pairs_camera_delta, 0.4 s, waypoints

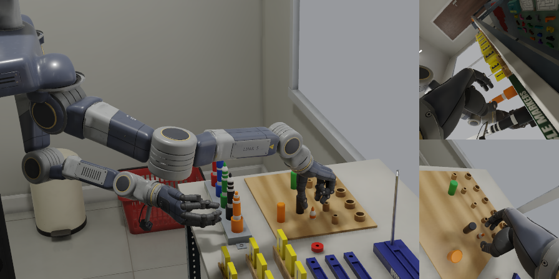R 260 155 1719, 4 91 40, 80 -27 53, 37, tips 15 21 124, 24 73 126, 6 73 125, -10 40 66, -21 39 59. L 12 174 1651, 100 -2 8, -8 -40 91, 33, tips 15 -23 124, 24 -70 125, 6 -71 125, -10 -40 66, -21 -40 59. Base. Camera 905, -4 -91 -41

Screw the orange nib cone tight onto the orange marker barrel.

R: position x=+1 y=+28 z=+14 rotation rx=+0.0 ry=+0.0 rz=+0.0 grip=-27 thumb thumb_x=+0 thumb_y=+15 thumb_z=+1 index index_x=+0 index_y=-15 index_z=+0 middle middle_x=+0 middle_y=-13 middle_z=+0 ring ring_x=+0 ring_y=+0 ring_z=+0 little little_x=+0 little_y=-1 little_z=-1 | L: position x=+37 y=-1 z=+4 thumb thumb_x=+0 thumb_y=+0 thumb_z=+0 index index_x=+0 index_y=+0 index_z=+0 little little_x=+0 little_y=+0 little_z=+0 | base forward=+0 left=+0 turn_left=+0.0
